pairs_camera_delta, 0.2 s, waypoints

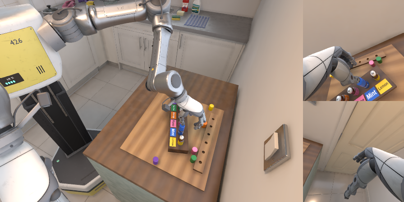R -187 196 327, -1 68 73, 64 56 -52, 104, tips 9 -10 133, 25 112 135, 7 113 135, -11 113 131. L 165 101 682, 1 69 72, -98 -14 15, 38, tips 14 -24 135, 26 -78 135, 7 -78 136, -11 -44 71. Base. Camera 699, 0 -68 -73

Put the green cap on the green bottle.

R: position x=-2 y=+0 z=+0 rotation rx=+0.0 ry=+0.1 rz=-0.1 | L: position x=+2 y=+14 z=-21 rotation rx=+0.3 ry=+0.6 rz=-0.9 grip=+1 thumb thumb_x=+0 thumb_y=+0 thumb_z=-1 index index_x=+0 index_y=+0 index_z=+1 middle middle_x=+0 middle_y=+0 middle_z=+0 ring ring_x=+0 ring_y=+0 ring_z=-1 | base forward=+0 left=+0 turn_left=+0.0
